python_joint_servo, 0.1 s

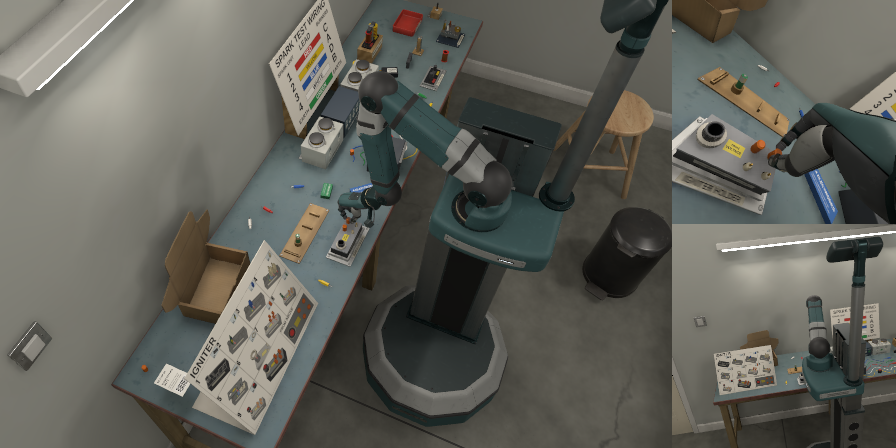R joints 100 61 134 -55 0, 11 -380 73, -1 -5 -100, -16 -99 5, 2, tips 16 34 125, 16 59 126, 7 44 65. Torso joints 791. Base. Camera 1027 38 1614, -52 -24 -82, -41 91 0
arm.servo_j([1.738, 1.059, 2.343, -0.955, -0.005])
arm.gripper.move(0.002)
arm.move_thumb(0.016, 0.034, 0.125)
arm.move_index(0.016, 0.059, 0.126)
arm.move_middle(0.007, 0.044, 0.065)
torso.move(0.791)
base.move(0.000, 0.000, 0.000)

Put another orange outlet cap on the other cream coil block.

arm.gripper.move(0.005)
arm.move_thumb(0.016, 0.031, 0.125)
arm.move_index(0.016, 0.062, 0.126)
